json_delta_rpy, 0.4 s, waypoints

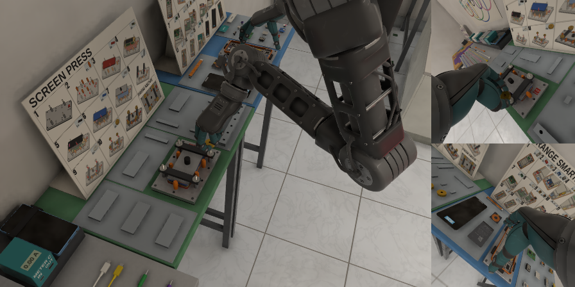R 158 -339 91, 0 0 -100, 100 0 0, 96, tips 15 -12 123, 21 106 124, 4 106 125, -13 107 122. L 222 124 86, 0 -1 -100, -53 -85 1, 17, tips 15 -30 124, 24 -63 126, 6 -62 124, -10 -42 56. Base. Camera 83 781 801, 13 -67 -73, -98 -21 2

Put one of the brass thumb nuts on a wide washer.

{"right": {"position": {"x": -0.4, "y": 0.2, "z": -0.1}, "rotation": {"roll": -0.1, "pitch": -0.2, "yaw": 0.0}, "thumb": {"thumb_x": -0.1, "thumb_y": 0.1, "thumb_z": 0.0}, "index": {"index_x": 0.0, "index_y": -0.1, "index_z": 0.0}, "ring": {"ring_x": 0.0, "ring_y": -0.1, "ring_z": 0.0}}, "left": {"position": {"x": -1.0, "y": 1.1, "z": -9.0}, "rotation": {"roll": 0.2, "pitch": 0.5, "yaw": 1.5}, "grip": 0.02, "thumb": {"thumb_x": 1.5, "thumb_y": -17.4, "thumb_z": -5.7}, "index": {"index_x": -1.7, "index_y": 10.5, "index_z": -3.6}, "middle": {"middle_x": 0.0, "middle_y": 5.0, "middle_z": -1.0}, "ring": {"ring_x": 0.0, "ring_y": -1.0, "ring_z": 0.0}}, "base": {"forward": 0.0, "left": -0.3, "turn_left": 0.0}}
